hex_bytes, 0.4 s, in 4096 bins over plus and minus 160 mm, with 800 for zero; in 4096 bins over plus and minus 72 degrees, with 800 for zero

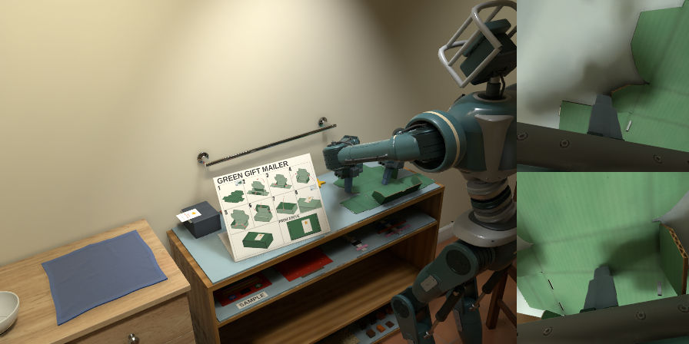R 479 979 1731, -30 94 -17, 82 34 47, 0. L 307 963 1658, -2 100 -1, 86 2 50, 0. Base. Camera 1765, -3 46 89, 100 7 0

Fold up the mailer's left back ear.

800806800800800800FFF7FB93773F800800800FFB800800800
